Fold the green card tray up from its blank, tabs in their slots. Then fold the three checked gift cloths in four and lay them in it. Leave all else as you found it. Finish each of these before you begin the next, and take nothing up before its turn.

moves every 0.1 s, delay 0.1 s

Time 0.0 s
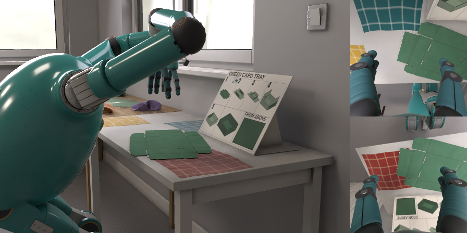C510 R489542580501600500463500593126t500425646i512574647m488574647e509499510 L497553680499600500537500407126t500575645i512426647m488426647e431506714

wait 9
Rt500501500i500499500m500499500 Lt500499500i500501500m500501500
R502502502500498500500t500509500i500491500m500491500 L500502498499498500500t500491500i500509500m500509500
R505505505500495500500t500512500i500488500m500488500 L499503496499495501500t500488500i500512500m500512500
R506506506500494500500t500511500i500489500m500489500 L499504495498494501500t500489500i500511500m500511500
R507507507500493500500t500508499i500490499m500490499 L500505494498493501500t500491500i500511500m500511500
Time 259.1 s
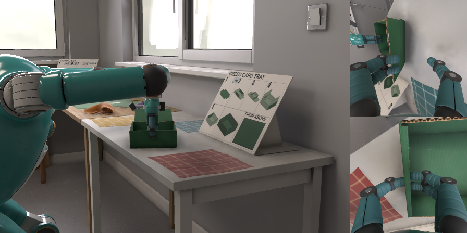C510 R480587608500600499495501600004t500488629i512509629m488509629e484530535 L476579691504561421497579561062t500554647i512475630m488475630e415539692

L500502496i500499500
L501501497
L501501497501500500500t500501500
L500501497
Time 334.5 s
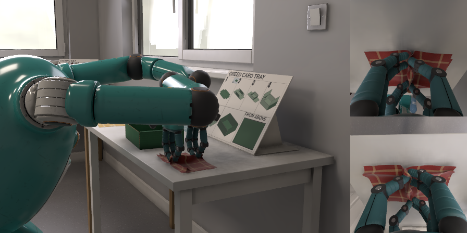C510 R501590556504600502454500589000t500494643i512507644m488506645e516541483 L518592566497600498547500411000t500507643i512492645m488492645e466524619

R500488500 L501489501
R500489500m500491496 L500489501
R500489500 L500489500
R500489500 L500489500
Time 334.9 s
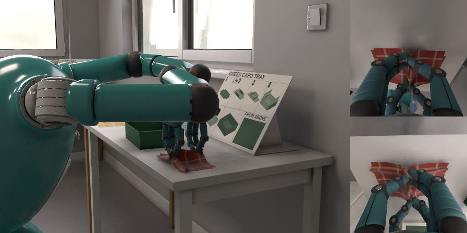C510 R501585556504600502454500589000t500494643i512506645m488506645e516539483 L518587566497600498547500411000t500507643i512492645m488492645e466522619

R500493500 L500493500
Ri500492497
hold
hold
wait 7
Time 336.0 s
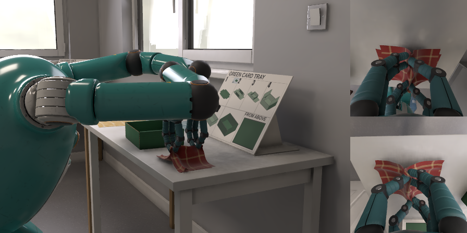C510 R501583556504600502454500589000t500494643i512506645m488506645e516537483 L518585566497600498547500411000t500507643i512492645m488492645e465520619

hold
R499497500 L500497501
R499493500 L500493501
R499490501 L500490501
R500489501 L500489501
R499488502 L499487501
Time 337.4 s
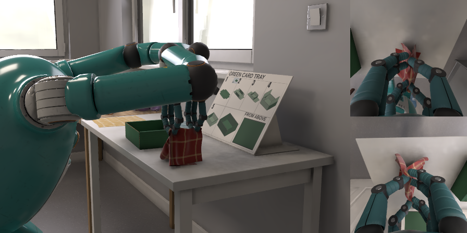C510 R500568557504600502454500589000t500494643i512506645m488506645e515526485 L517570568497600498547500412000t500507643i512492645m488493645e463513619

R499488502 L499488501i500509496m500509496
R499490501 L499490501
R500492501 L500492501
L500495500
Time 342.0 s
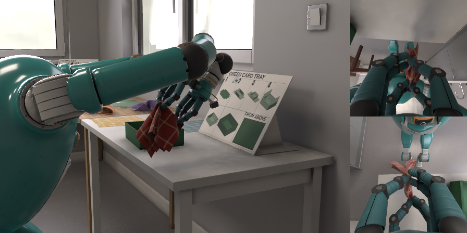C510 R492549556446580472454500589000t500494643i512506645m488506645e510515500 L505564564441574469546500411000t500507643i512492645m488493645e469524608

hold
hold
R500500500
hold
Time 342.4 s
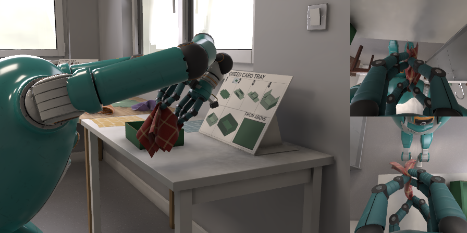C510 R492549556446580472454500589000t500494643i512506645m488506645e510515500 L505565564441574469546500411000t500507643i512492645m488493645e469524608

L500500500499500500500
hold
L500500500500500500500
hold
hold
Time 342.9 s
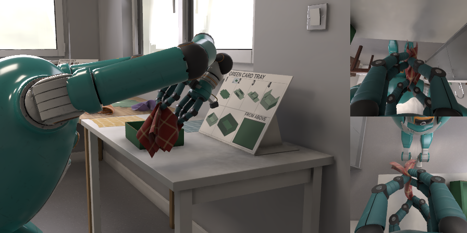C510 R492549556447580472454500589000t500494643i512506645m488506645e510515500 L505564564441574468547500411000t500507643i512492645m488493645e469524609

Lt500498498i500502499m500501499
Lt500513501i500488501m500487501
Lt500523502i500478501m500477501
Lt500524503i500478502m500477502
Lm500485501
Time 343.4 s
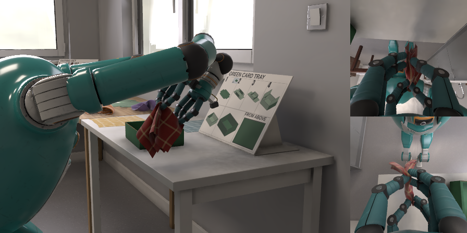C510 R492549556447580472454500589000t500494643i512506645m488506645e510515500 L505564564441574469546500411015t500516644i512484646m488484646e469524608

Lt500507500
Lt500502500
hold
hold
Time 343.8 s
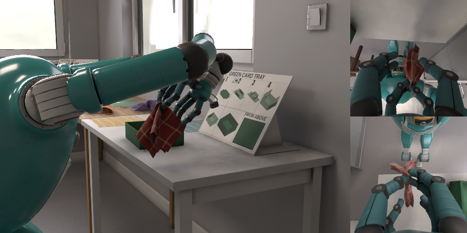C510 R492549556447580472454500589000t500494643i512506645m488506645e510515500 L505564564441574469546500411045t500532646i512470647m488470647e469524608

hold
hold
hold
hold
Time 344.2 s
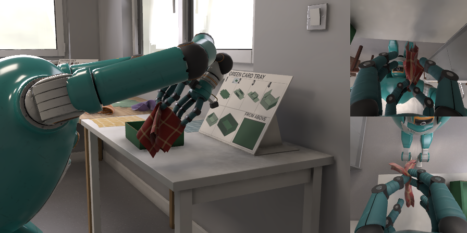C510 R492549556447580472454500589000t500494643i512506645m488506645e510515500 L505564564441574469546500411045t500532646i512470647m488470647e469524608

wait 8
L498501499500500501500
L496502497499500502500
L495502496499500502500
L495502496499500502500
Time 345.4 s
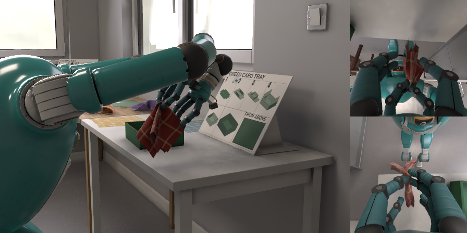C510 R492549556447580472454500589000t500494643i512506645m488506645e510515500 L504565563439573468546500411045t500532646i512470647m488470647e469525609

L495503495499500502500
L495503495498500502500
L496502496498500502500
L496501497499500502500
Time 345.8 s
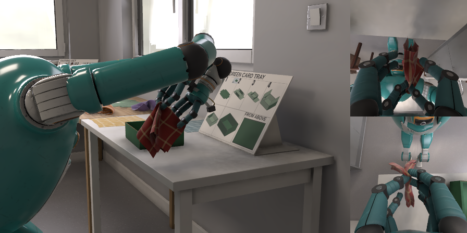C510 R492549556447580472454500589000t500494643i512506645m488506645e510515500 L501566561437570467546500411045t500532646i512470647m488470647e469526610

hold
L499500499
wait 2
Lt500496500i500505500m500504500
Lt500495500i500506500m500505500
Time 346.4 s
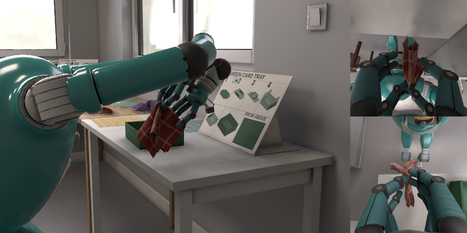C510 R492549556447580472454500589000t500494643i512506645m488506645e510515500 L500566560436569466546500411045t500532646i512470647m488470647e469527610

Lt500495500
Lt500495500i500506500m500505500
Lt500495500i500506500m500505500
Lt500495500i500506500m500505500
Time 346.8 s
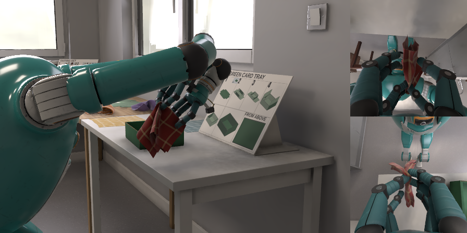C510 R492549556447580472454500589000t500494643i512506645m488506645e510515500 L500566560436569466546500411034t500526646i512476647m488475646e469527610

Lt500495500i500506500m500505500
Lt500495500i500506500m500505500
Lt500495500i500506500m500505500
Lt500495500i500506500m500505500
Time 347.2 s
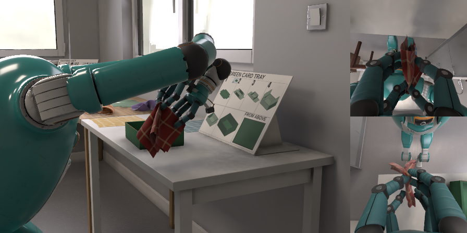C510 R492549556447580472454500589000t500494643i512506645m488506645e510515500 L500566560436569466546500411022t500520646i512483647m488480647e469527610

Lt500495500i500506500m500505500
Lt500495500i500506500m500505500
Lt500495500i500506500m500505500
Lt500495500i500506500m500505500
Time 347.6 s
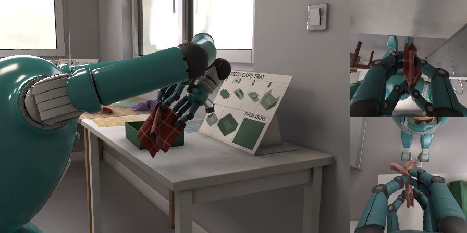C510 R492549556447580472454500589000t500494643i512506645m488506645e510515500 L500566560436569466546500411010t500515646i512489647m488486647e469527610

Lt500495500i500506500m500505500
Lt500495500i500506499m500505500
Lt500495500i500506499m500505500
Lt500494500m500505500
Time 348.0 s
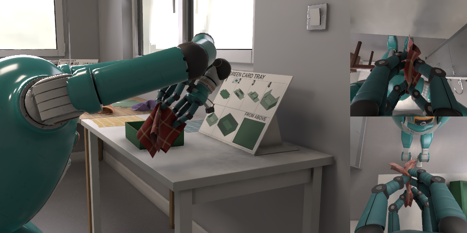C510 R492549556447580472454500589000t500494643i512506645m488506645e510515500 L500566560436569466546500411000t500510646i512495648m488491647e469527610

Lt500493499m500506500
Lt500498499m500506500
Lt500493497i500507497m500505498
Lt500486494i500512495m500509495
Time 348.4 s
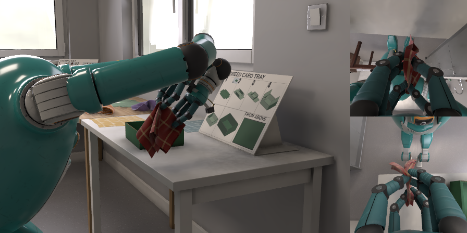C510 R492549556447580472454500589000t500494643i512506645m488506645e510515500 L500566560436569466546500411000t500509647i512495648m488494648e469527610

Lt500480490i500516492m500513492
Lt500479490i500517492m500514493
hold
Lt500480490
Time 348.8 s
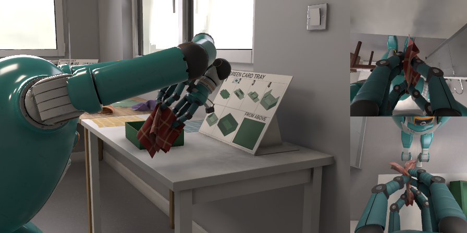C510 R492549556447580472454500589000t500494643i512506645m488506645e510515500 L500566560436569466546500411000t500507647i512495648m488495647e469527610

hold
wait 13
R500499500501501499500 L502499500501500499500
R501499500502501497500 L503498501502500497500
R501498500502501496500 L503496501502501496500
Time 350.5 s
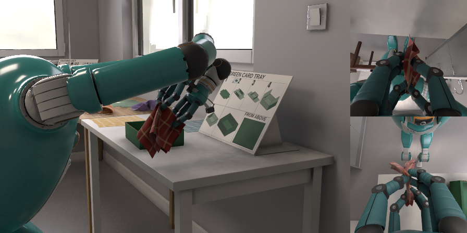C510 R492549556447580472454500589000t500494643i512506645m488506645e510515499 L501566560436570467546500411000t500507647i512495648m488494647e469526610

R501498501502501495500 L503496502502501495500
R501497501503501495500 L504496502503501494500
R501497501503501495500 L504495502503501494500
R502497501503501494500 L505494501503501494500
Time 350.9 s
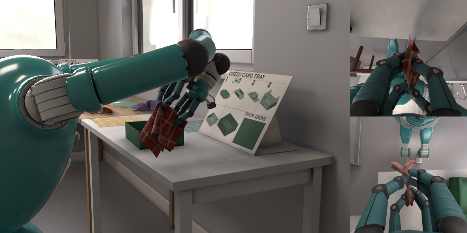C510 R493549556452584476455500589000t500494643i512506645m488506645e510513497 L502564561441575470545500411000t500507647i512495648m488494647e469523610

R502498501503501493500 L505494502503501494500
R502498501503501493500 L505494502503501493500
R501497501504501493500e498489494 L505494502504501493500
R501497501504501493500 L504493501504502493500
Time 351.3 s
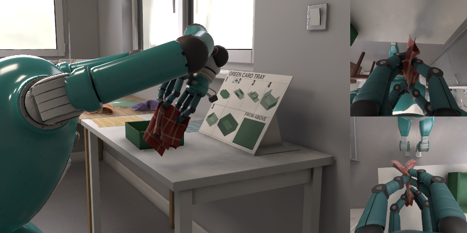C510 R494548556460590481457500590000t500494643i512506645m488506645e510510495 L505562562448582475544500410000t500507647i512495648m488494647e468519611

R501497501504502493500 L504493501504502492500
R502497501503502492500 L505493502503501492500
R502496501503501492500 L505493502503501492500
R502497501504501492500 L505492501504502492500
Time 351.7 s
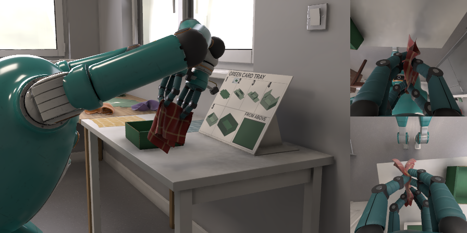C510 R494547557470595487459500591000t500494643i512506645m488506645e509506492 L507559563458588480542500409000t500507647i512495648m488494647e467515611

R502497501504502492500 L505492501504502492500
R502497500503502492500 L504493501503501492500
R501497501503501492500 L504493502503501492500
R501498501503501493500 L504493502503501492500
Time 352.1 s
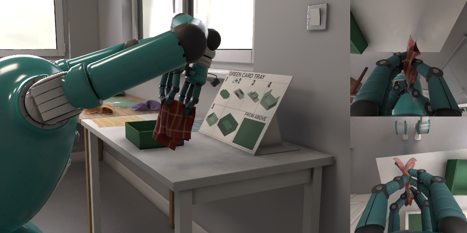C510 R496545557482598492461500592000t500494643i512506645m488506645e509504490 L509556563468594486539500408000t500507647i512495648m488495647e465510612

R502498501503502493500 L504493501503501493500
R502498501503501493500 L504493500503501493500
R501497501503501493500 L503493500503501493500
R501498501503501493500 L502493501503501493500
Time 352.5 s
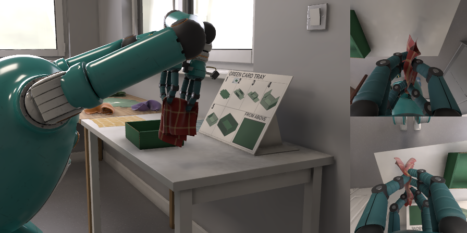C510 R496545558492600497463500593000t500494643i512506645m488506645e508502488 L511553564479597491538500407000t500507647i512495648m488494647e463507613

R501498501503501494500 L502494501502502494500e494488502
R501498501502501495500 L503495501502501495500e495491501
R501498500502501495500e497493497 L503495500502501495500
R501499500502501495500 L502496501502501495500
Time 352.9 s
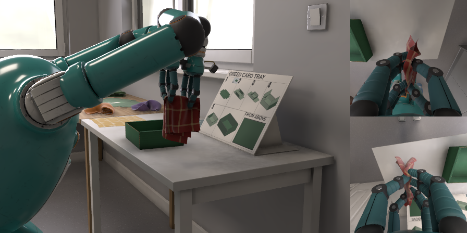C510 R497544559502600501464500593000t500494643i512506645m488506645e507500486 L512551565487599495536500407000t500507647i512496648m488494647e461502614

R501499500501501496500 L501496501502501496500
L501498500
L500499499500500499500
hold
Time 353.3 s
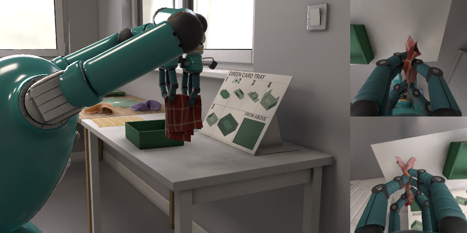C510 R498543559507600502465500594000t500494643i512506645m488506645e506498485 L513549565493600497535500406000t500507647i512496648m488494647e460501614

hold
hold
hold
hold
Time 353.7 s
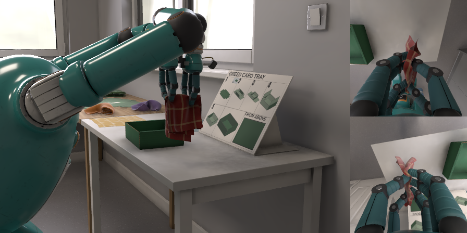C510 R498543559507600502465500594000t500494643i512506645m488506645e506498485 L513549565493600497535500406000t500507647i512496648m488495647e460501615

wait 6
B500503500
B500507500
B500511500
L500500502 B500516500
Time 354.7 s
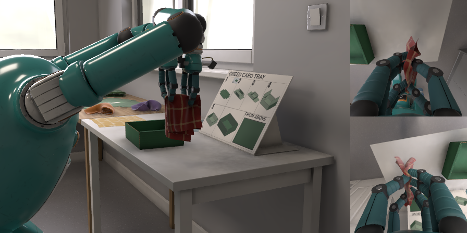C510 R497543560507600502465500594000t500494643i512506645m488506645e506498486 L513549566493600497535500406000t500507647i512496648m488495647e460501616

B500520500
L500500501 B500523500
B500526501
B500530501
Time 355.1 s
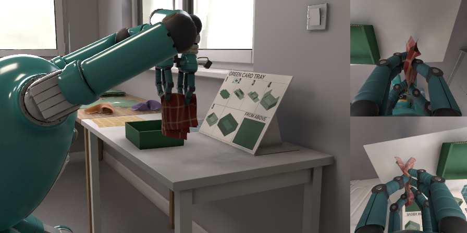C510 R494543569507600502465500594000t500494643i512506645m488506645e503498494 L509549575493600497535500406000t500507647i512496648m488494647e457501623

B500533500
B500534500
B500536500
R500500500 B500537500
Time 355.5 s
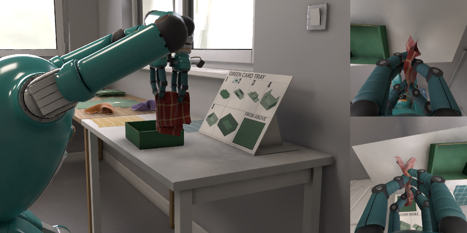C510 R488543582507600502465500594000t500494643i512506645m488506645e498498507 L504549588493600497535500406000t500507647i512496648m488494647e452501636

B500538500
B500538501
B500538501
B500536500
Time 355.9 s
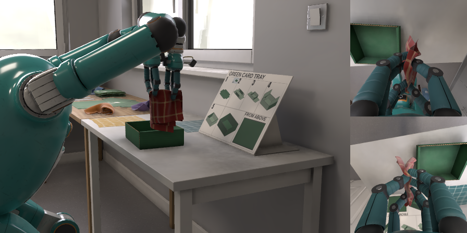C510 R482543598507600502465500594000t500494643i512506645m488506645e492498522 L498549604493600497535500406000t500507647i512496648m488494647e446501652

B500535500
B500533500
B500531500
B500528500
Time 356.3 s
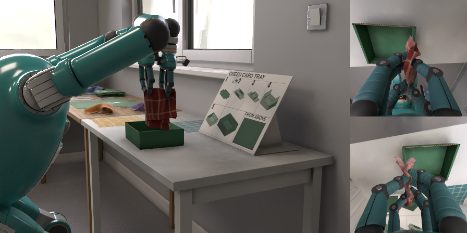C510 R477543612507600502465500594000t500494643i512506645m488506645e486498537 L492549618493600497535500406000t500507647i512496648m488494647e440501666

B500525501
B500521501
B500517500
B500512500
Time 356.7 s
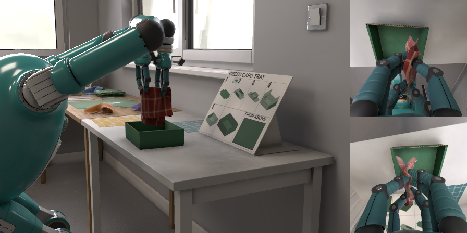C510 R473543622507600502465500594000t500494643i512506645m488506645e482498547 L488549628493600497535499406000t500507647i512496648m488494647e436501676

B500508500
B500504500
hold
hold
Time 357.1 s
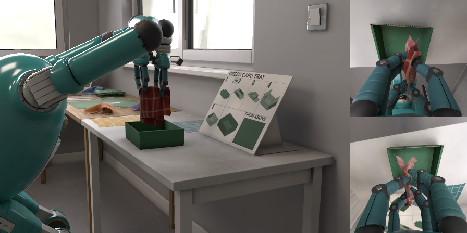C510 R472543624507600502465500594000t500494643i512506645m488506645e481498551 L487549630493600497535499406000t500507647i512496648m488494647e434501680

hold
hold
hold
hold
hold
